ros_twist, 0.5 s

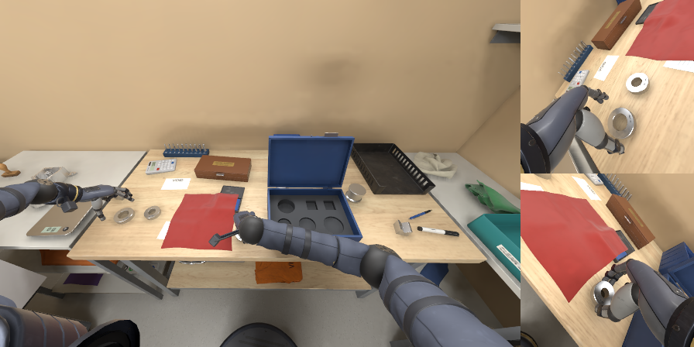R 440 138 921, 0 0 -100, 87 49 0, 44, tips 15 14 124, 24 73 126, 6 74 125, -10 40 58, -21 40 53. L 438 648 964, 0 0 -100, -94 35 0, 94, tips 15 7 124, 24 -101 126, 6 -101 126, -10 -40 66, -22 -39 59. Base. Head 10 43. Camera 132 15 1540, 72 12 -69, 17 -99 0

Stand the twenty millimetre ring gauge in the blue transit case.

right_twist: {linear: {x: 0.005, y: -0.015, z: 0.159}, angular: {x: 0.00, y: 0.00, z: 0.21}}
right_gripper: {position: 0.030}
right_thumb: {thumb_x: 0.000, thumb_y: 0.000, thumb_z: 0.000}
right_index: {index_x: 0.000, index_y: 0.000, index_z: 0.000}
right_middle: {middle_x: 0.000, middle_y: 0.000, middle_z: 0.000}
right_ring: {ring_x: -0.002, ring_y: 0.004, ring_z: -0.003}
right_little: {little_x: -0.001, little_y: 0.002, little_z: -0.002}
left_twist: {linear: {x: 0.000, y: 0.000, z: 0.000}, angular: {x: 0.00, y: 0.00, z: 0.00}}
left_gripper: {position: 0.093}
left_thumb: {thumb_x: 0.000, thumb_y: 0.000, thumb_z: 0.000}
left_index: {index_x: 0.000, index_y: 0.000, index_z: 0.000}
left_middle: {middle_x: 0.000, middle_y: 0.000, middle_z: 0.000}
left_ring: {ring_x: 0.000, ring_y: 0.000, ring_z: 0.000}
left_little: {little_x: 0.000, little_y: 0.000, little_z: 0.000}
cmd_vel: {linear: {x: 0.000, y: 0.000}, angular: {z: 0.000}}
head: {pan: 0.00, tilt: 0.00}
